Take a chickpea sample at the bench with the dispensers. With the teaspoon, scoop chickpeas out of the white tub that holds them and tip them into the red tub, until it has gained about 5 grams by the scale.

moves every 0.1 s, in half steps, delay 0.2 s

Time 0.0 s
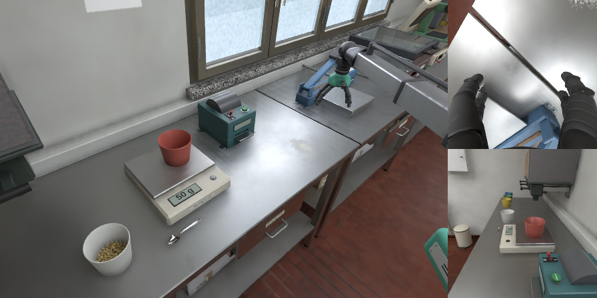C539 R631658541500600500400500508126t518426647i518574647m482574647r482426647e635597517

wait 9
R498500498t500501500i500499500m500499500r500501500
R493500493t500509500i500491500m500491500r500509500
R483500483500498500500t500512500i500488500m500488500r500512500
R468500469500494500500t500511500i500489500m500489500r500511500
R455500453500492500500t500508499i500490499m500490499r500510499
R441500439500490500500t500506500i500489500m500489500r500511500
R429500429500488500500t500505500i500489500m500489500r500511500
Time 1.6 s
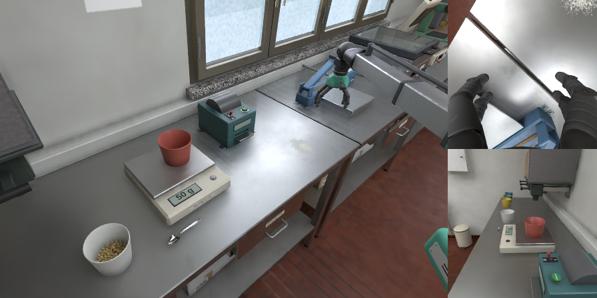C539 R627658538500600500400500506109t518437647i518562647m482562647r482438647e632597513

R424500426500488500500t500506500i500488500m500488500r500512500
R426500424500488500500t500507500i500489497m500489497r500511497
R426500424500488500500t500508500i500489493m500489493r500511493
R426500424498488500500t500508500i500488487m500488487r500512487
R424500426498488500500t500509497i500488486m500488486r500512486
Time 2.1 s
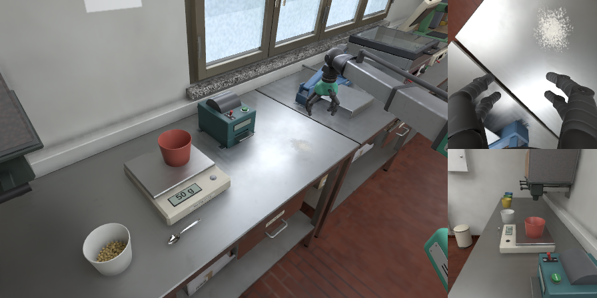C539 R606658517501600500400501494080t518448647i518544645m482544645r482456645e612597491

R424500426500488502500t500509493i500489490m500489490r500511490
R426500426500488502500t500509490i500490495m500490495r500510495
R426500426500488500500t500512487i500490499m500490499r500510499
R426500426498488500500t500511490i500489500m500489500r500511500
R426500424498488500500t500509494i500495500m500495500r500505500
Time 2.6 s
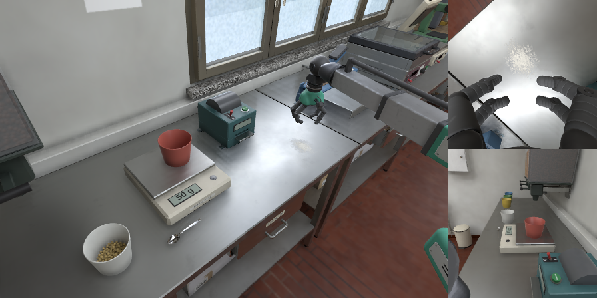C539 R585658496500600500402500483048t518463639i518527631m482527631r482473631e594597471

R426500424500488500500t500506498i500495500m500495500r500505500
R424500424500488502500t500507500
R424500426498488502500t500506500
R426500426498488500500t500505500
R426500426500488500500t500505500
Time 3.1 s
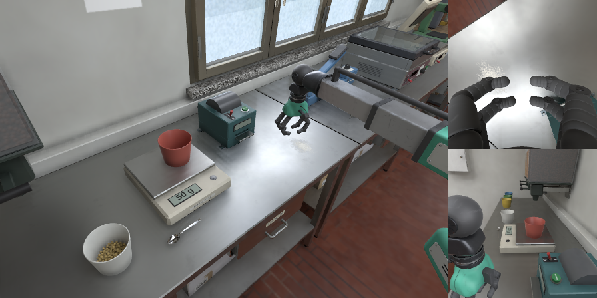C539 R564658475500600500404500471026t518476631i518518631m482518631r482482631e576597452

R426500424500488500500t500502499i500497499m500497499r500503499
R424500424500488500500t500505497i500491496m500491496r500509496
R424500426498488502500t500501499i500498499m500498499r500502499
R426500426498488502500t500501501i500502501m500502501r500498501
R426500426500488500500
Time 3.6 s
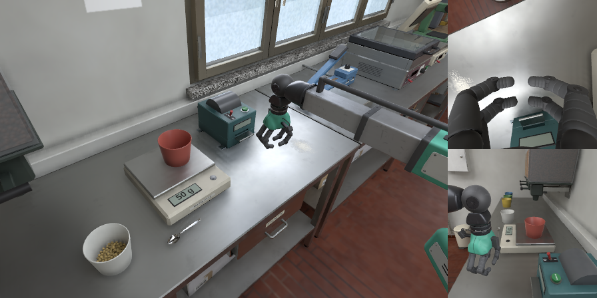C539 R545658456501600501408501462017t518482630i518515630m482515630r482485630e562597437

R426500424500488500500
R426500426498488500500
R426500426498488500500
R424500426500488502500
R424500424500488502500
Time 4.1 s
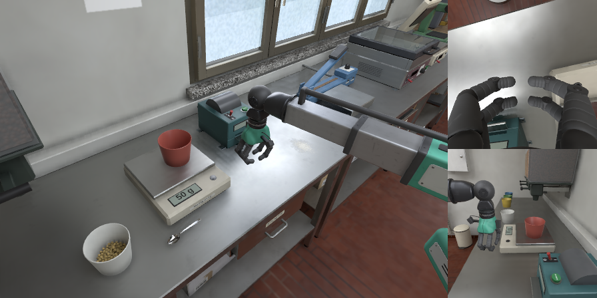C539 R525658436501600500413501451018t518483631i518516631m482516631r482484631e544597420

R426500426498488500500
R426500426498488500500
R426500426500488500500
R426500424500488500500
R424500426498488500500
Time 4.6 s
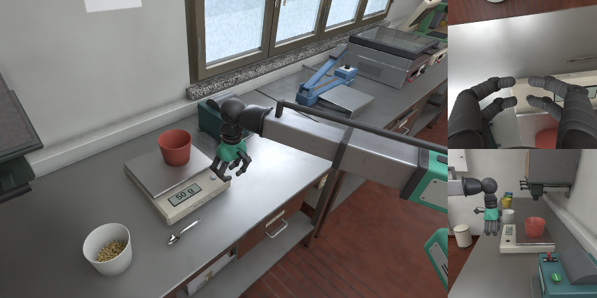C539 R504658415500600500419500441018t518483631i518516631m482516631r482484631e525597402

R426500428498488502500
R428500427500488502500
R438500436500490500500
R448500448500492500500
R466500465498494500500
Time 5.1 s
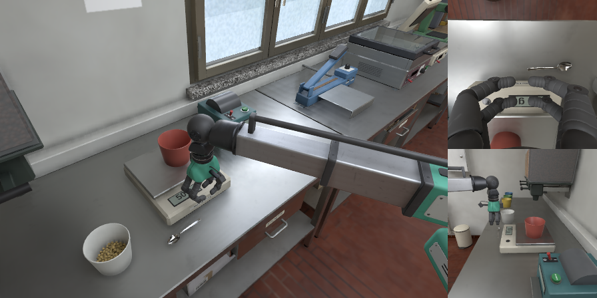C539 R483658394500600500426500432018t518483631i518516631m482516631r482484631e506597385

R480500479
R490500492
hold
hold
hold
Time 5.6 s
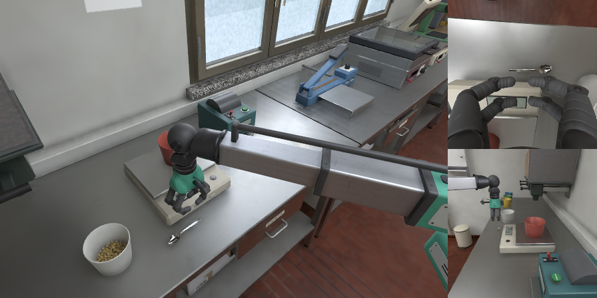C539 R474658386500600500429500429018t518483631i518516631m482516631r482484631e498597377

R500504500
R500516500e502516500
R500532500e502532500
R500546500e502540500
R500556500e502544500
R500556500e502544500
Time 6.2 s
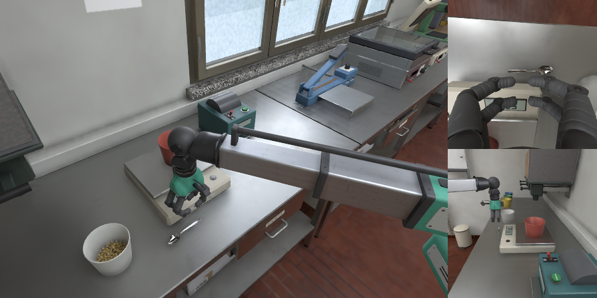C539 R474663385500600500429500429018t518483631i518516631m482516631r482484631e498603377

R500558500e500544500
R500556500e500544500
R500554500e500544500
R500546500e500544500
R500532500e500532500
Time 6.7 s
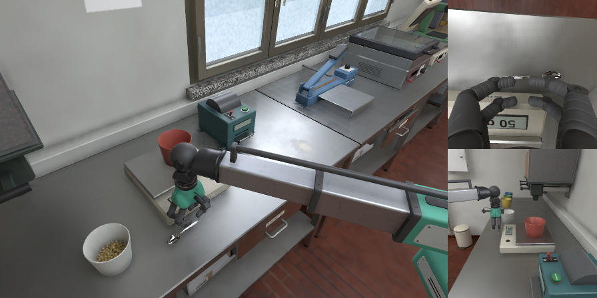C539 R474675385500600500429500429018t518483631i518516631m482516631r482484631e498615377

hold
hold
hold
hold
R503500504
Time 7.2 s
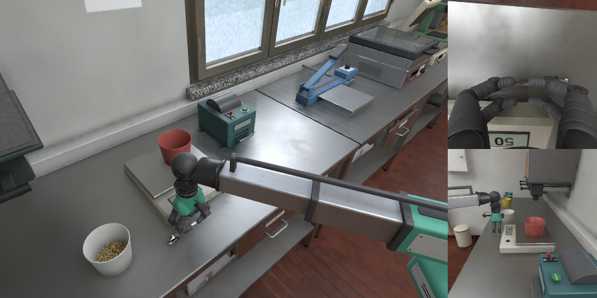C539 R474681385500600500429500429018t518483631i518516631m482516631r482484631e498619377

R510500508
R517500515500504500500
R522500521500506500500
R525500524500506500500
R524500522500506500500
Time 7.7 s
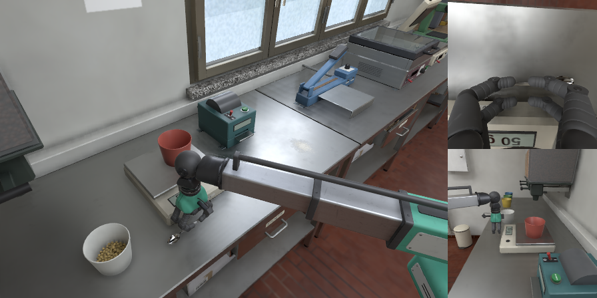C539 R477681388500600500428500431018t518483631i518516631m482516631r482484631e500619379

R519500517
R512500510
R505500505502502500500
hold
R500500500500500500500
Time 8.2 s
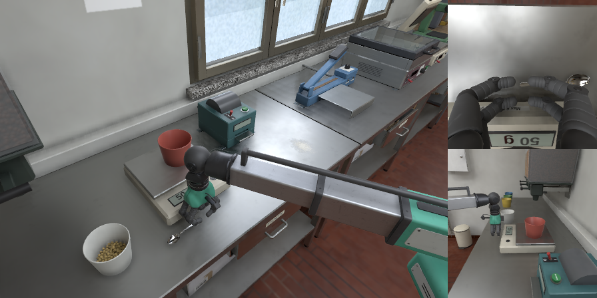C539 R482681392500600500426500433018t518483631i518516631m482516631r482484631e505619383

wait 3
R500502500
hold
R500504500
R500506500
R500506500
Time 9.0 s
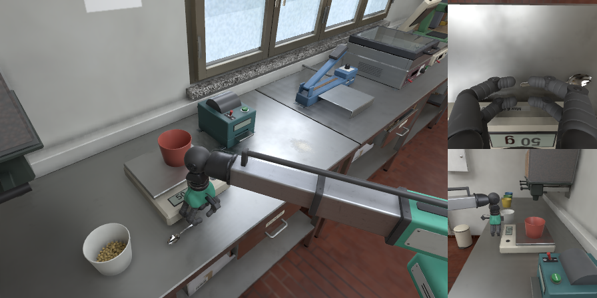C539 R482681392500600500426500433018t518483631i518516631m482516631r482484631e505619383

R500506500
R500508500
R500510500
R500510500
R500510500
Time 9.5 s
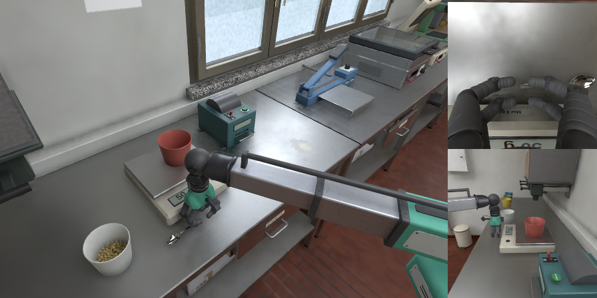C539 R482683392500600500426500433018t518483631i518516631m482516631r482484631e505621383

R500510500
R500510500
R500508500
R500510500
R500510500
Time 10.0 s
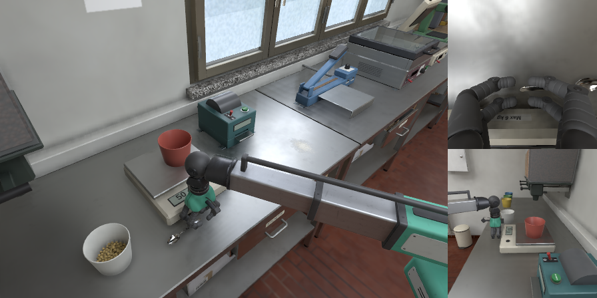C539 R482686392500600500426500433018t518483631i518516631m482516631r482484631e505624383

R500510500
R500508500
R500506500
R500506500
R500506500
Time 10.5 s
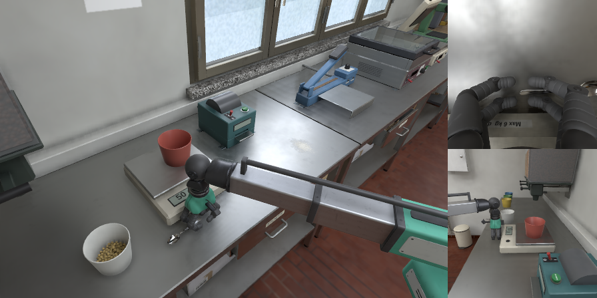C539 R482688392500600500426500433018t518483631i518516631m482516631r482484631e505627383

R500506500
R500500500
hold
hold
Rr500499500
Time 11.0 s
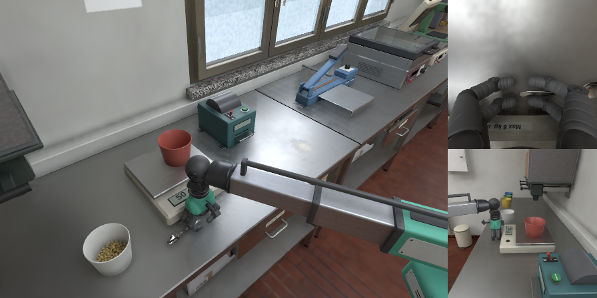C539 R482689392500600500426500433018t518483631i518517630m482517630r482484630e505627383

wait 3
R500498500m500501500
hold
R500498500
hold
hold
R502498498
R505498495
R508500490
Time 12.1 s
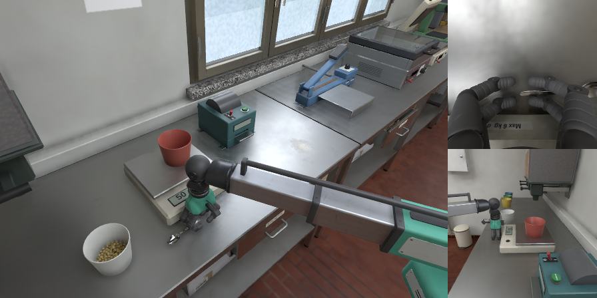C539 R482689392500600500426500433018t518483631i518517631m482517631r482483630e505627383

R510500488
R512500486
R514500485
R513500483
R513500483
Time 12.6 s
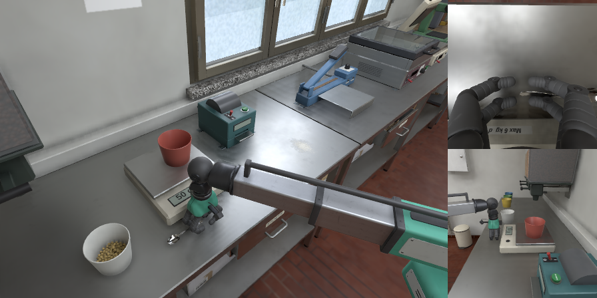C539 R484689390500600500426500433018t518483631i518517631m482517631r482483630e508627381

R514500485
R512500486
R508500490
R505500495
R502500498
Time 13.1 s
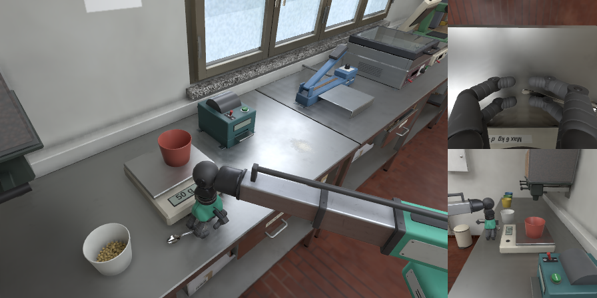C539 R488688385500600500426500433018t518483631i518517631m482517631r482483630e512627376

hold
hold
hold
R500496500
R500486500e502486500
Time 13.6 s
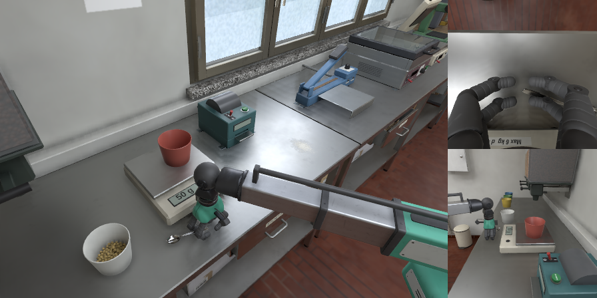C539 R489688385500600500426500433018t518483631i518517631m482517631r482483630e512627376

R500478500e502478500
R500478500e502478500
hold
hold
hold
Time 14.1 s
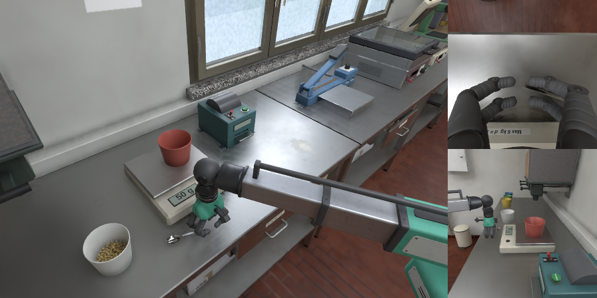C539 R489684385500600500426500433018t518483631i518517631m482517631r482483630e512623376

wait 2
R500500500500496500500
R500500500500490500500
R500500500500482500500
R500500498500474500500
R500500498500468500500
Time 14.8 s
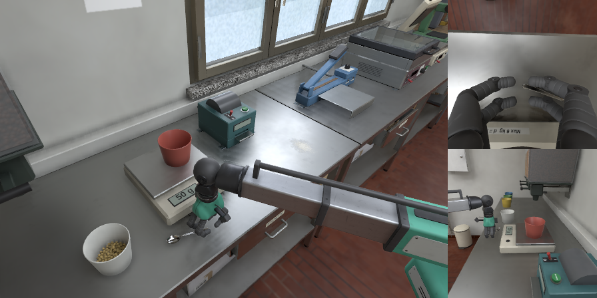C539 R489685385500600500428500431018t518483631i518517631m482517631r482483630e512623376

R498500500500466500500
R498500500500464500500
R500500498500464500500
R500500498500466500500
R498500500500466500500
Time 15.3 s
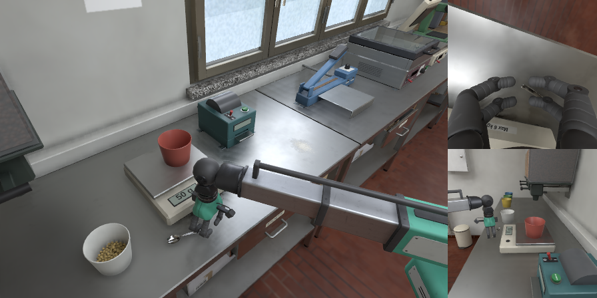C539 R488685385500600500452500413018t518483631i518517631m482517631r482483630e512623376

R498500500500466500500
R500500498500466500500
R500500498500464500500
R498500498500464500500
R498500500500466500500
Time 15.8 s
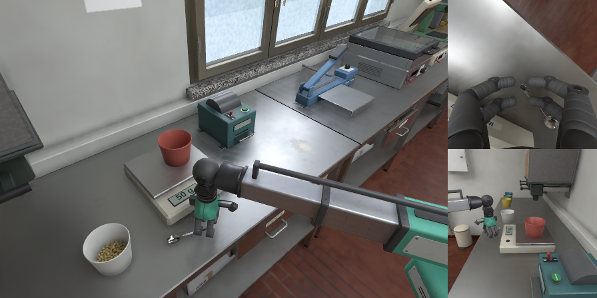C539 R488684384500600500483500401018t518483631i518517631m482517631r482483630e512623376

R500500500500466500500
R500500500500466500500
R498500498500466500500
R498500498500468500500
R500500498500470500500
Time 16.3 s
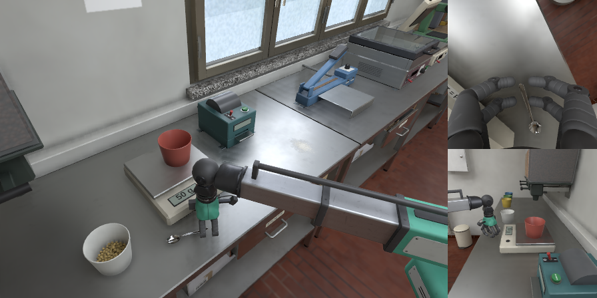C539 R488684384500600500520500402018t518483631i518517631m482517631r482483630e511623375

R500500500500478500500
R500500500500488500500
hold
hold
R500500500500500500500
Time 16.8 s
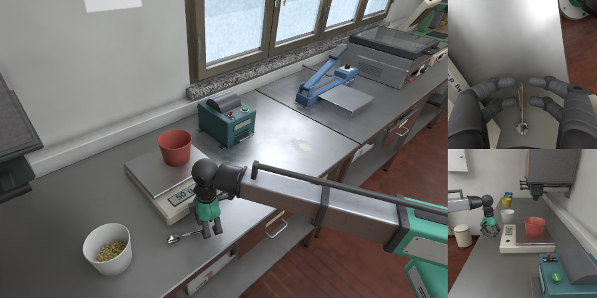C539 R488685384500600500539500408018t518483631i518517631m482517631r482483630e511623375

R500508500e500508500
R500520500e500520500
R500528500e500526500
R500520500e500520500
hold
hold
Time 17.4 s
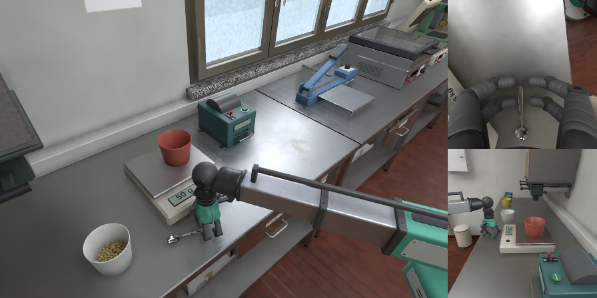C539 R488688384500600500539500408018t518483631i518517631m482517631r482483630e511627375

hold
R500500498
R501500496500504500500
R503500493500508500500
R502500489500508500500
R502500489500508500500
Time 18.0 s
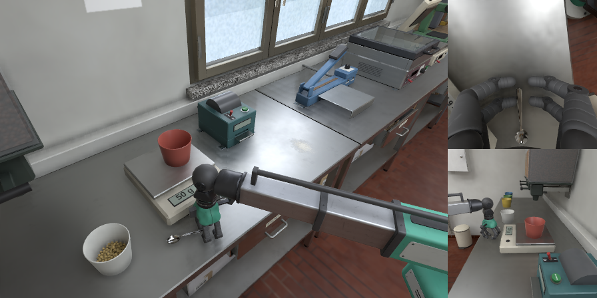C539 R488689383500600500537500407018t518483631i518517631m482517630r482483630e511627374

R504500489500510500500t500501500
R503500491
R501500494500504500500
hold
Rt500499500
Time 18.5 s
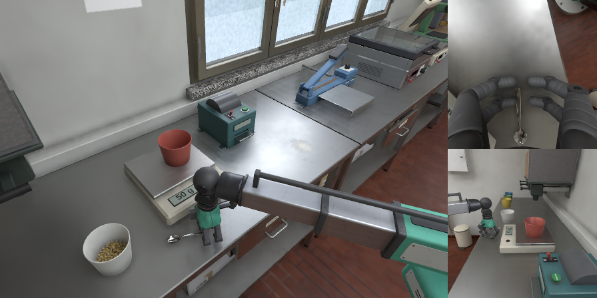C539 R489689381500600500531500405017t518484631i518517631m482517630r482483630e512627372

hold
hold
hold
R498500502
R494500503498500502500
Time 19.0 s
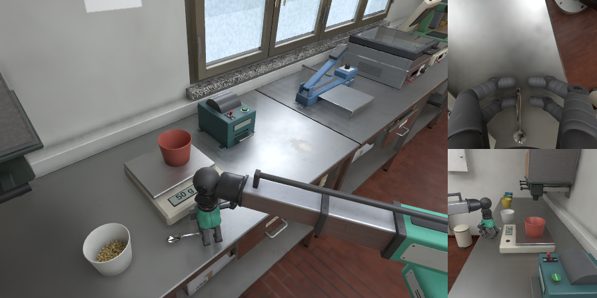C539 R489689380500600500530500405018t518483631i518517631m482517630r482483630e512627372

R489500504499500504500
R486500502499500506500
R484500501497500507500
R484500501497502507500
R486500498499502506500i500501500
